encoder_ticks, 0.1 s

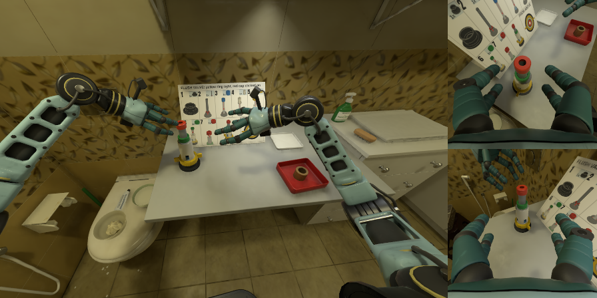R joints 39 40 -15 115 -98 70 -106, 530 -111 1061, 47 78 -41, 85 -52 0, 104, tips 18 -61 131, 19 60 131, -19 60 131, -19 -60 131. L joints 77 38 -53 84 -84 71 -114, 603 85 1057, 33 -69 -64, -90 -43 -1, 70, tips 18 43 131, 19 -43 131, -19 -43 131, -19 43 131. Torso joints 615. Base. Head -11 41. Camera 137 -17 1323, 73 -15 -66, -20 -98 0
2493,2503,1876,3357,934,2842,848,104,18,-61,131,19,60,131,-19,60,131,-19,-60,131,2923,2484,1447,3007,1088,2857,749,70,18,43,131,19,-43,131,-19,-43,131,-19,43,131,615,0,0,2048,1918,2518

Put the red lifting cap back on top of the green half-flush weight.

2493,2503,1875,3357,933,2842,848,104,18,-61,131,19,60,131,-19,59,132,-19,-60,131,2894,2595,1495,3075,1151,2895,719,70,18,43,130,19,-43,131,-19,-42,131,-19,42,131,615,0,0,2048,1918,2518
